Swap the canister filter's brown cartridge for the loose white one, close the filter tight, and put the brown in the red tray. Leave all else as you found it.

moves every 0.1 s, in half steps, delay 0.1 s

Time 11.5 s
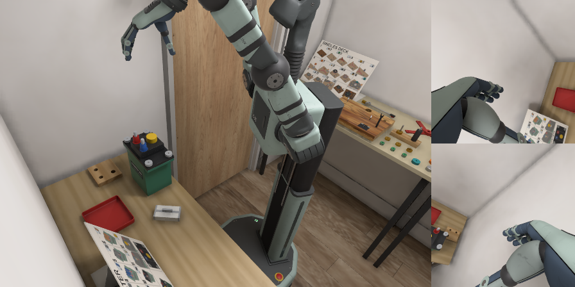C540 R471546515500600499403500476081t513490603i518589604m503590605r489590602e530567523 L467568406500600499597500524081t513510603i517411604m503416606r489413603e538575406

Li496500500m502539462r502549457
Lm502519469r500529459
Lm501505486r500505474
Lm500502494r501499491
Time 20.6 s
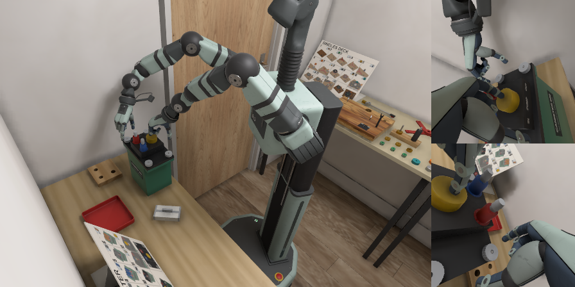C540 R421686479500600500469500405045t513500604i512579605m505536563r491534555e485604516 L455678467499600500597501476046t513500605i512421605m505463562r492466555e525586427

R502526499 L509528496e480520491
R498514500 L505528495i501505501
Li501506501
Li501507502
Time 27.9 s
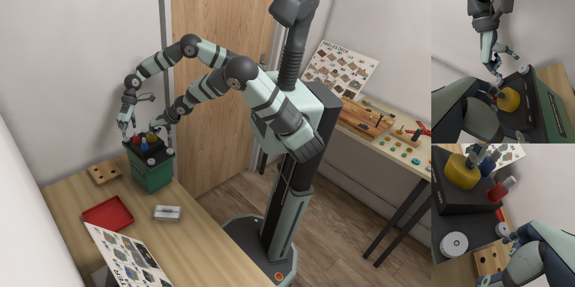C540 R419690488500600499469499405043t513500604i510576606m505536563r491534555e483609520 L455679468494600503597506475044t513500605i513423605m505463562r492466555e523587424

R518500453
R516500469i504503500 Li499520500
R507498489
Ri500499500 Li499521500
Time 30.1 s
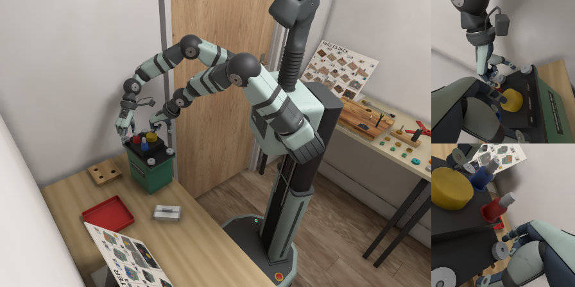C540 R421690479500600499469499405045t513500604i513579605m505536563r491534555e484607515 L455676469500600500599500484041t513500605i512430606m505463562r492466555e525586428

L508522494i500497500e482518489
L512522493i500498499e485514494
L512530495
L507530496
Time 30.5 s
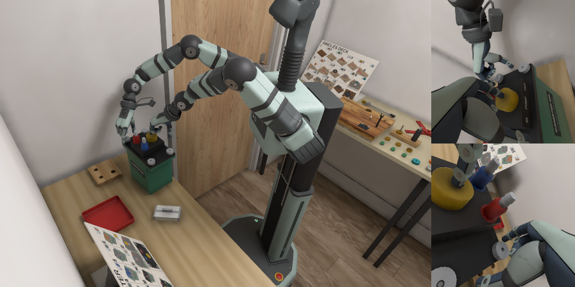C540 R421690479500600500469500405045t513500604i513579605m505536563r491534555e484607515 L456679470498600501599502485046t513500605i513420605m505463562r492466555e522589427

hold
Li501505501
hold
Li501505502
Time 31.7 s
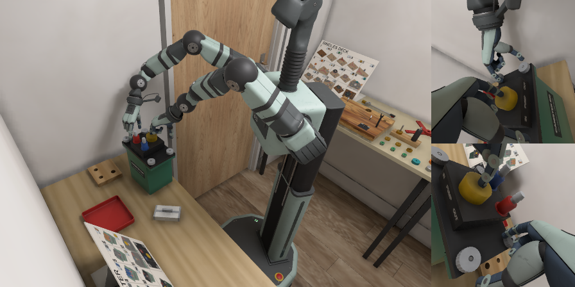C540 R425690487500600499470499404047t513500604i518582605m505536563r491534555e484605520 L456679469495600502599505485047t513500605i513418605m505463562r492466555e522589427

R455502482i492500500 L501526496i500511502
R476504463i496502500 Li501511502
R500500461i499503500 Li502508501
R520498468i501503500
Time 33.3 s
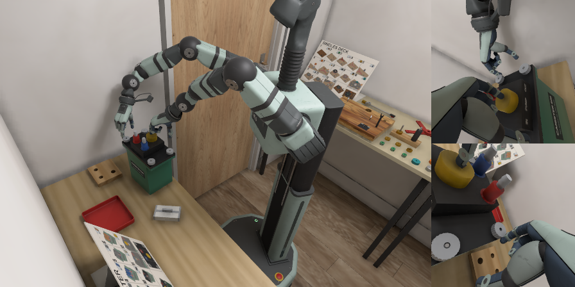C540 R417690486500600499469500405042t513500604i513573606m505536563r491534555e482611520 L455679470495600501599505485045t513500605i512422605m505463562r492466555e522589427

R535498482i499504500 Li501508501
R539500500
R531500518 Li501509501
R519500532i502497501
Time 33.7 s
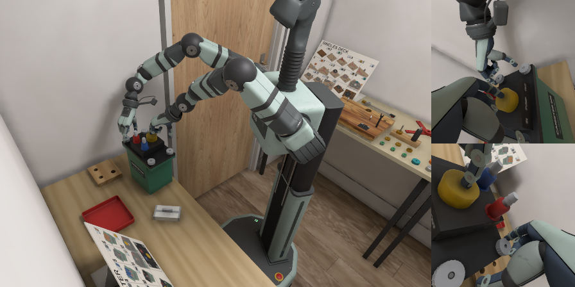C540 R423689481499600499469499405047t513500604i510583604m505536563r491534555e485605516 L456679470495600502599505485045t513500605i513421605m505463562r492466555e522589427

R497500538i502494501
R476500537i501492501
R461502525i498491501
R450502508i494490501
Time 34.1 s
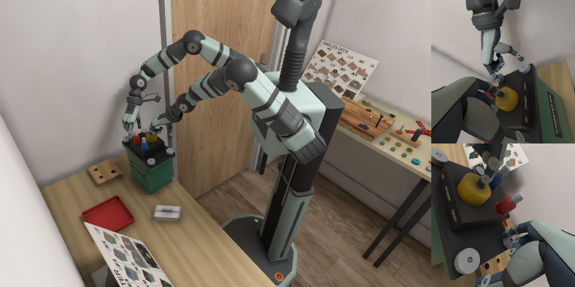C540 R425689487500600499471499404047t513500604i521583605m505536563r491534555e484607520 L456679469495600502599505485047t513500605i513419605m505463562r492466555e522589427

R451504492i490491501 Li500514502
R458504477i486493500 Li499518503
R476506471i485495499 Li500524504
R496508474i484498499 Li501528504
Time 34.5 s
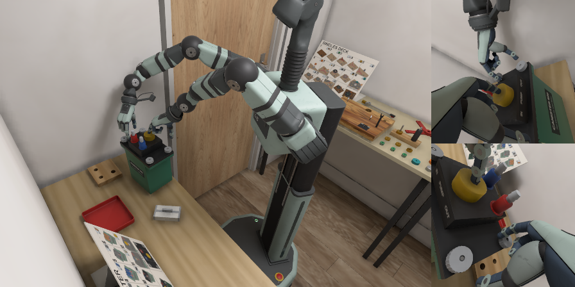C540 R421689485501600499473499404043t513500604i523574606m505536563r491534555e482611520 L456679470495600501599505485051t513500605i512409602m505463562r492466555e521589427

R511506488i485501498 Li502530504
R517504504i487503498 Li501529502
R515504522i492500498 Li500524500
R510502535i495499499 Li499522499
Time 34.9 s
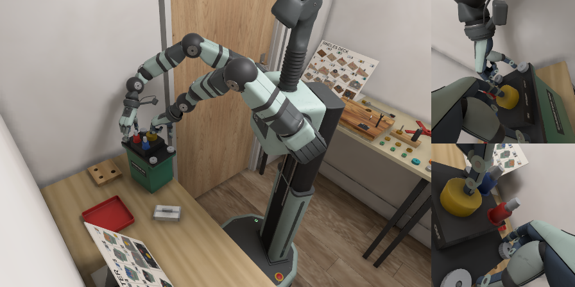C540 R424689481500600499470499404044t513500604i510577605m505536563r491534555e484606516 L456679470495600502599505484045t513500605i514421606m505463562r492466555e522589427

R497500543
R477498542i496491501
R459500531t501498500i496490501 Li500516499
R445502513t500499500i493489501 Li500516500
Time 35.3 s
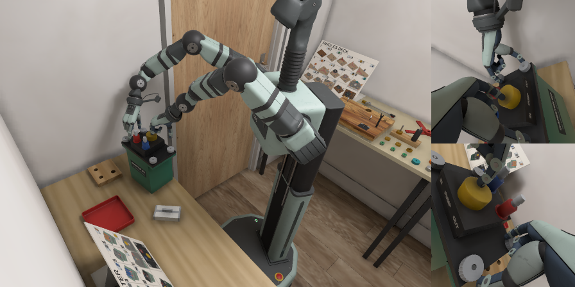C540 R426689486501600499472499404047t513501604i514584604m505536563r491534555e484605519 L456679469495600502599506485043t513500605i513425605m505463562r492466555e522589426

R446504495i491492500 Li501516500
R467506467i495501500
R497500456i501504500 Li503512501
R520496452i502505500 Li502508501
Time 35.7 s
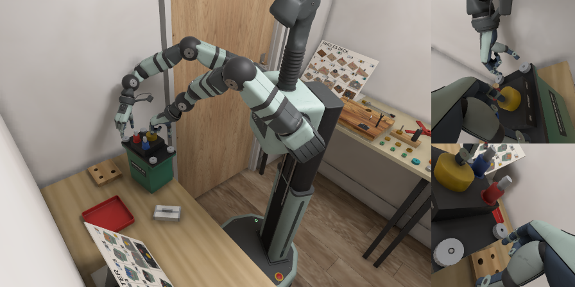C540 R417690486500600499469499405043t513500604i510574606m505536563r491534555e482612520 L454679470495600501599505485041t513500605i511430605m505463562r492466555e522589427

R521496466 Li502506501
Ri502502500 Li501506501
R500502500 Li501507501
Li501507501
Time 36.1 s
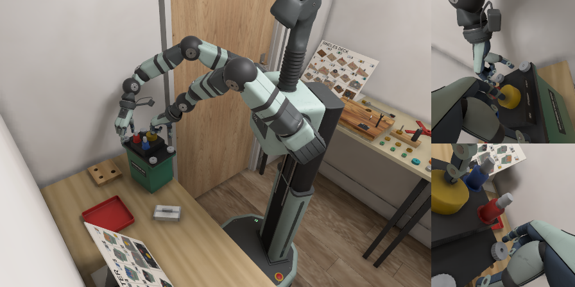C540 R420689479500600500469500405045t513500604i512578606m505536563r491534555e483609515 L456679470495600502599505485043t513500605i513426606m505463562r492466555e522589427

Li501506501
R501490502 Li501505501
R508476508500498500500 Li501504501
R526476527500496500500 Li501503500
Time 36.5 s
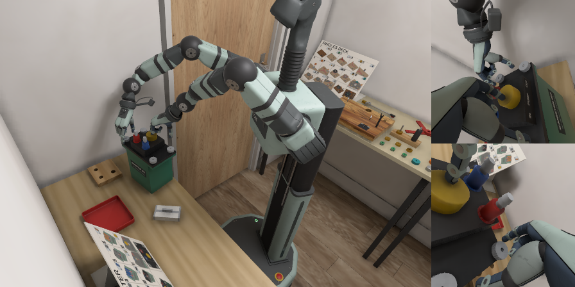C540 R420689479500600500469499405045t513500604i513578606m505536563r491534555e483608516 L456679470495600501599505485043t513500605i512426606m505463562r492466555e522589427

R547484551500492500500
R557494562500490500500 Li502502500
R557506562500492498500
R541518543500494498500 Li502502501
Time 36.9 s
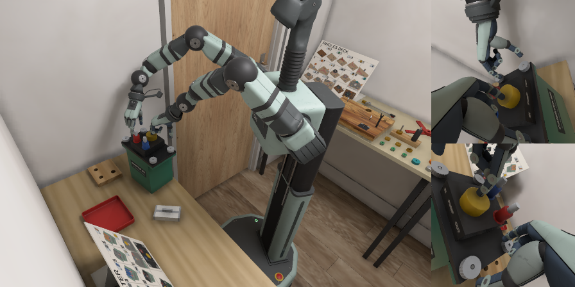C540 R430685489499600499474499404045t513500604i513579606m505536563r491534555e488599519 L456679470495600501599505485044t513500605i512424606m505463562r492466555e522589427

R518530519 Li501501501
R503526503
R498512500
Li502500500
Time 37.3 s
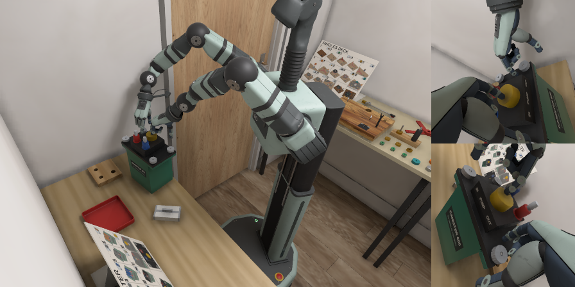C540 R436689494500600499476499403045t513500604i513579606m505536563r491534555e488599521 L456679469495600501599505485044t513500605i513424606m505463562r492466555e522589427

hold
Li502499500
Li501499500
Li501498501
R496502501
hold
R496502501 Li501498500
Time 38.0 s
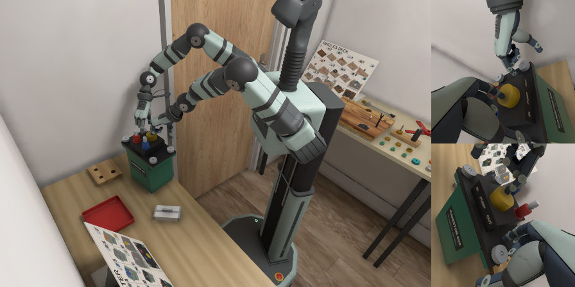C540 R436690495500600500476500403045t513500604i513579606m505536563r491534555e488599521 L456679469495600501599505485044t513500605i513423606m505463562r492466555e522589426

hold
Li501497499
R501504504
R512504517
R523504531 Li501497500
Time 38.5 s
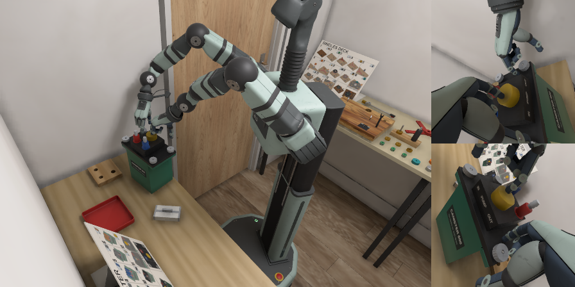C540 R436690496500600500476500403045t513500604i513579606m505536563r491534555e488599521 L456679469495600501599505485045t513500605i513423605m505463562r492466555e522589426

R520502536 Li501496500
R507502537
R487502536
R470502528
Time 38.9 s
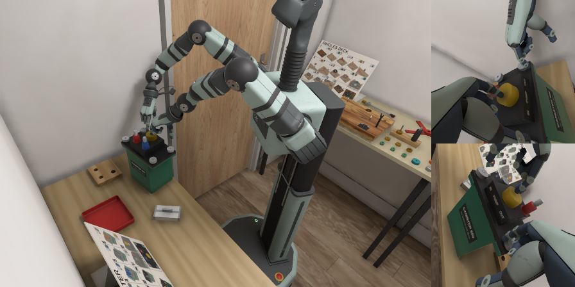C540 R440690503500600499476499403046t513500604i514580606m505536563r491534555e490597525 L457679469495600501599505485046t513500605i513419605m505463562r492466555e522589427

R460502511i498499499 Li501501501
R459502490 Li502503501
R470500472i499502499 Li502505502
R496502499 L496500499500500500500i502507502
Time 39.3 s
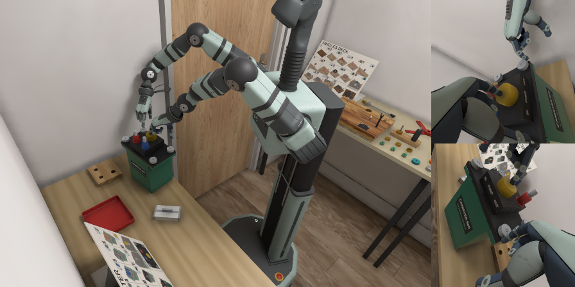C540 R435690506500600500476500403044t513500604i512575605m505536563r491534555e488601528 L456679469495600501599505485048t513500605i512415604m505463562r492466555e522589427

Ri500505500 Li502508502
Ri500506500 Li501507501
L500504500i499502500
Ri500507499
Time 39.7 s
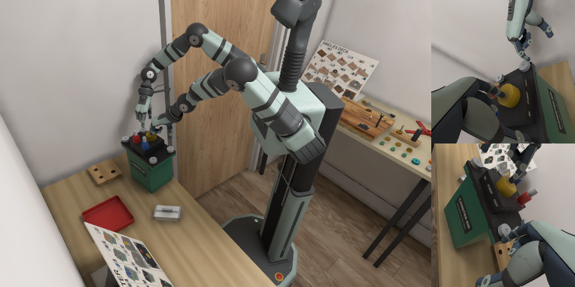C540 R434690506500600500476500403044t513500604i512576606m505536563r491534555e488601528 L456679469494600502599506485045t513500605i514421606m505463562r492466555e522589427

hold
Ri500508498 Li499502500
hold
Ri500508498
Ri500508498 Li499502500
Ri500508499
R501496496500504500500 L501502502499498496500
R505486495500514500500 L498498508498492491500
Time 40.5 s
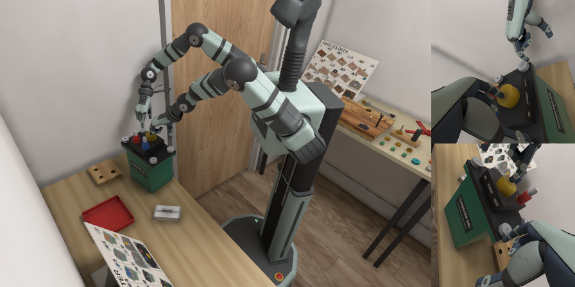C540 R434690506500600500476500403045t513500604i512578605m505536563r491534555e488601528 L456679469495600501599506485045t513500605i512421605m505463562r492466555e522589427

R509476488500524500500 L501498511497490489500i500502500e489514510
R512470476500530500500 L506506508498492491500i501500500e485518502
R511478464500530500500i501503499 L510512501i502500500e485518500
R503498449502526500500i500496500 L513520499
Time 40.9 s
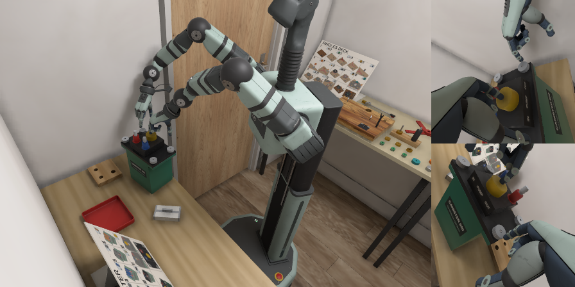C540 R435687504501600500461500408048t513500604i512584604m505536563r491534555e492594525 L455678471500600500600500491045t513500605i511423605m505463562r492466555e521590428

R496518451502520500500i500494501 L511526499499500496500i503502501
R494530474500510500500 L508532500i503504501
R496528493 L506534500i503506502
Li503507502
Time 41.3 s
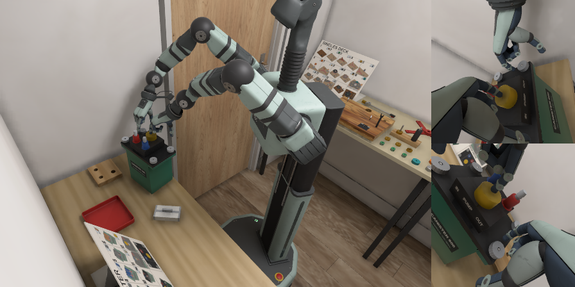C540 R436689495500600500448501415046t513500604i512580605m505536563r491534555e492593518 L456679471497600501600503492047t513500605i511418604m505463562r492466555e520591428

R496506501 Li504508502
Li504509502
Li504509502
R508500502 Li504510502
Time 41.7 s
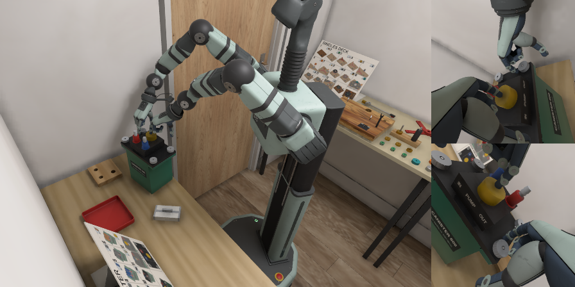C540 R435691495500600500448500415046t513500604i512579605m505536563r491534555e491594518 L456679471496600501600504493047t513500605i511418604m505463562r492466555e520591428

R527498507
R538498514 Li505510503
R531500524 Li505511503
R514502534
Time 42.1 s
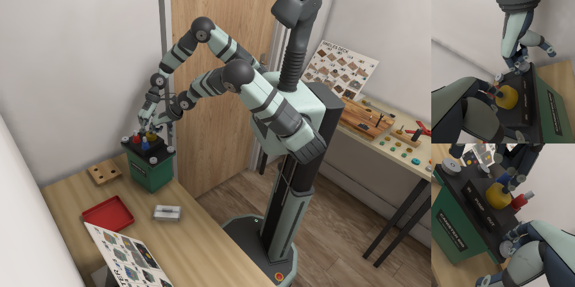C540 R441690496500600500448500415046t513500604i512580605m505536563r491534555e494591518 L456679471495600501600505493047t513500605i512419605m505463562r492466555e520591428

R492502539 Li504512502
R476502531 Li503513502
R461500517 Li503514501
R457502499 Li503515501
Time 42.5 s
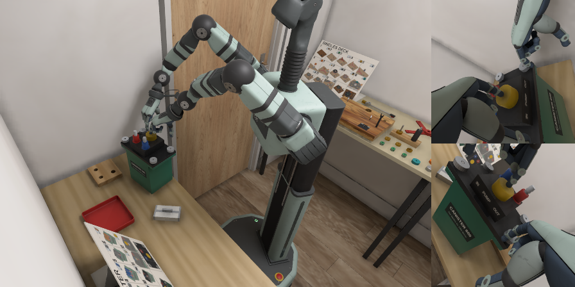C540 R441690503500600500448500414045t513500604i514577606m505536563r491534555e493592522 L456679471495600501600505493047t513500605i513418605m505463562r492466555e520591428

R464502479
R482500465i499507499 Li503515501
R504500458i500508499
R522500462i501509499 Li504514501
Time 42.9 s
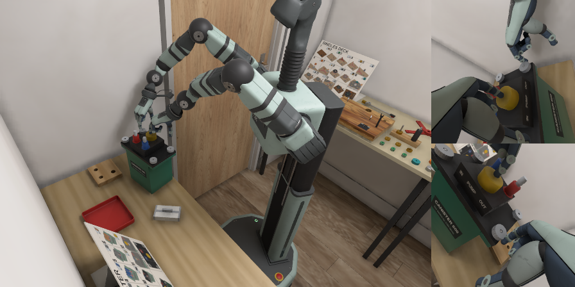C540 R434690501500600500447500415043t513500604i511574606m505536563r491534555e491594522 L455679471495600500600505493045t513500605i512421605m505463562r492466555e520591428

R537500474
R540498498i503500500
R530498520i502498500
R514500533i501497501 Li502515502
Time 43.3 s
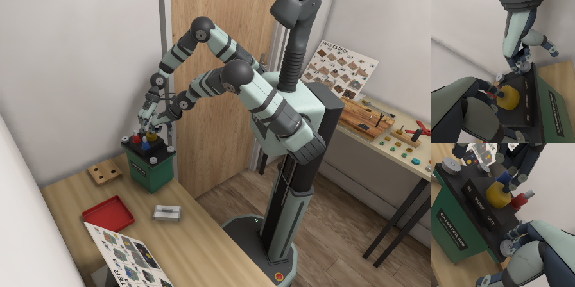C540 R440690496500600500448500415048t513500604i512583605m505536563r491534555e494591518 L455679471495600501600505493046t513500605i514420605m505463562r492466555e520591428

R495502538i500496501
R478502531
R463502517i498497500 Li503517502
R457502497
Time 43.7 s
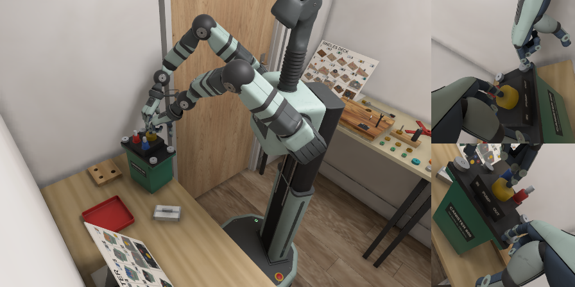C540 R441690503500600500448500414045t513500604i515578606m505536563r491534555e494591523 L456679471495600501600505493047t513500605i513419605m505463562r492466555e520591428

R467502477i498502499 Li503518502
R482500465i498506499
R503500457i499508499 Li503517501
R522500462i501509499
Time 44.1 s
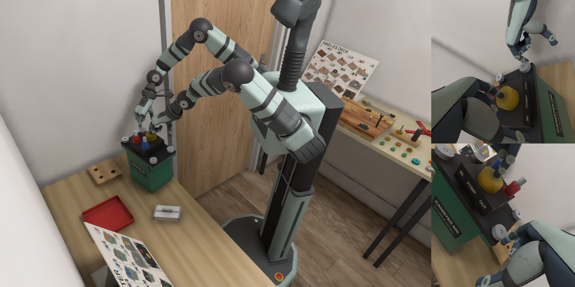C540 R434690501500600500447500415042t513500604i511572605m505536563r491534555e491594522 L455679471495600500600505493045t513500605i512421606m505463562r492466555e520591428

R540500473i502506500 Li504516501
R542498496i503501501
R532498519i503498501
R514500533i501496501
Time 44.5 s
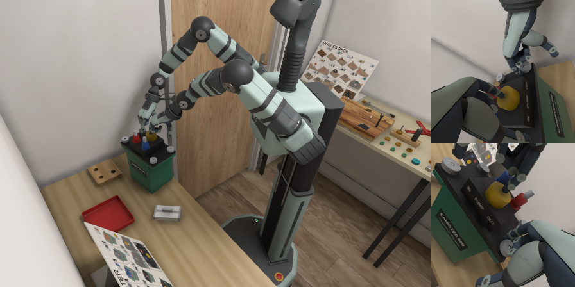C540 R440690496500600500448500415048t513500604i512583605m505536563r491534555e494591518 L455679471495600501600505493045t513500605i513421606m505463562r492466555e520591428

R495502538
R478502531i499496500
R462502519i498496500
R456502501i496499499 Li502518501
